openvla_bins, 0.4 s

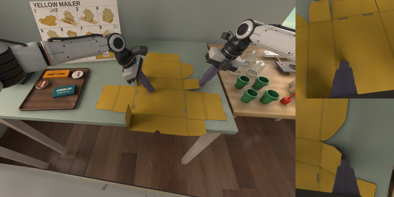R 262 -76 629, -28 56 78, 95 26 15, 0. L 14 -45 619, 50 56 65, -11 79 -60, 0. Base. Head 8 53. Camera 483, 0 -61 -79

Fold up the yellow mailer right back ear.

103 116 117 131 105 145 1 128 128 128 128 128 128 1 128 128 128 128 128
